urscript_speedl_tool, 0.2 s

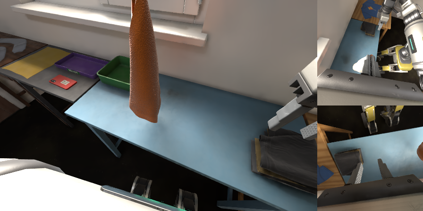R 247 200 107, 0 100 0, -94 0 33, 44. L -44 9 289, 63 73 -27, -39 0 -92, 2. Base. Head 14 52. Camera 1232, 0 78 62, 100 0 0

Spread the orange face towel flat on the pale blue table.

speedl(in_tool([0.000, 0.000, 0.000, 0.00, 0.00, 0.00]), a=5) # right
rq_move(152) # right
speedl(in_tool([0.000, 0.000, 0.000, 0.00, 0.00, 0.00]), a=5) # left
rq_move(249) # left
set_base([0.000, 0.000, 0.00])
set_head([0.00, 0.00])
